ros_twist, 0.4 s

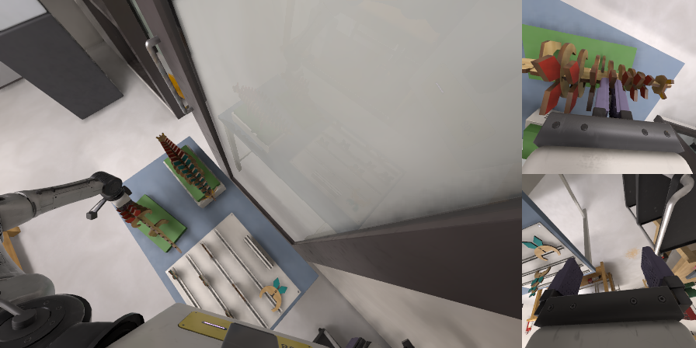R -23 -370 244, -30 7 -95, -62 -77 14, 94. L 243 630 175, -29 11 -95, 36 93 0, 6. Camera 215 13 980, 36 9 -93, 24 -97 0

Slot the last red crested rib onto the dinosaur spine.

right_twist: {linear: {x: 0.000, y: 0.000, z: 0.000}, angular: {x: 0.00, y: 0.00, z: 0.00}}
right_gripper: {position: 0.094}
left_twist: {linear: {x: 0.001, y: -0.001, z: -0.018}, angular: {x: 0.00, y: 0.00, z: 0.00}}
left_gripper: {position: 0.021}
